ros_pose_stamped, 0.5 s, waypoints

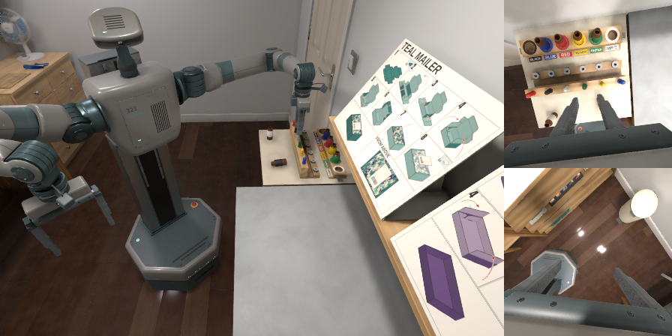R 436 -372 236, 0 0 -100, 0 -100 0, 128. L 448 528 175, 1 1 -100, 75 -66 0, 46. Base. Camera 1061 -334 856, -55 51 -66, 68 73 0
right_pose: {position: {x: 0.4359, y: -0.3719, z: 0.2355}, orientation: {x: -1.000, y: 0.000, z: 0.001, w: 0.000}}
right_gripper: {position: 0.1280}
left_pose: {position: {x: 0.4481, y: 0.5280, z: 0.1750}, orientation: {x: -0.911, y: -0.413, z: -0.008, w: 0.004}}
left_gripper: {position: 0.0460}
base: {forward: 0.0000, left: 0.0000, turn_left: 0.000}

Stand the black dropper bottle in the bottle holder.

right_pose: {position: {x: 0.4362, y: -0.3727, z: 0.2351}, orientation: {x: -1.000, y: 0.000, z: 0.000, w: 0.001}}
left_pose: {position: {x: 0.4312, y: 0.4343, z: 0.0590}, orientation: {x: -0.850, y: -0.473, z: -0.203, w: 0.114}}
left_gripper: {position: 0.0476}
base: {forward: -0.0001, left: 0.0001, turn_left: 0.000}
